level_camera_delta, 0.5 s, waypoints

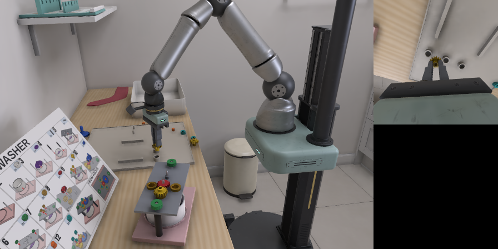R -123 501 930, -1 100 0, -56 0 83, 14. Base. Camera 1372, -1 42 91, 100 3 0

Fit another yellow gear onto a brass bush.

R512411451500523499486 B500500500
